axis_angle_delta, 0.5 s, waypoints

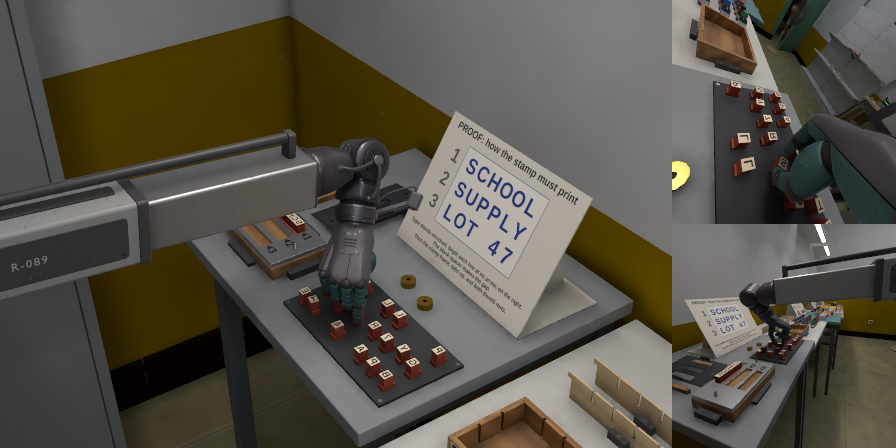R 704 10 31, 0 0 -100, -61 -79 0, 0, tips 16 36 121, 16 62 122, 7 32 70, -8 29 64, -17 31 56. Base. Camera 237 -1026 963, 32 76 -56, 91 -41 -4

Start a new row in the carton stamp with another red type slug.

position: 0.0 0.0 -0.2; rotation: -0.80 -0.20 0.57 0.3; gripper: 0.0; thumb: -0.1 0.0 0.0; index: -0.1 0.0 0.0; middle: 0.0 0.0 0.0; ring: 0.0 0.0 -0.1; little: 0.1 0.0 0.0
base: 0.0 0.0 0.0
